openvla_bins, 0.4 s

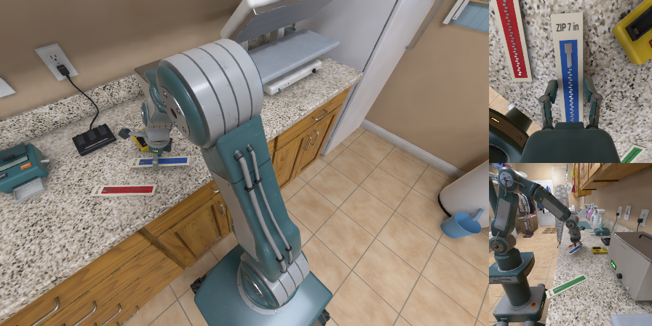R -297 -10 679, -33 59 74, -5 -79 61, 39. Base. Camera 575, 0 -61 -79

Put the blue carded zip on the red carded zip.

94 148 102 128 131 133 107 128 128 128
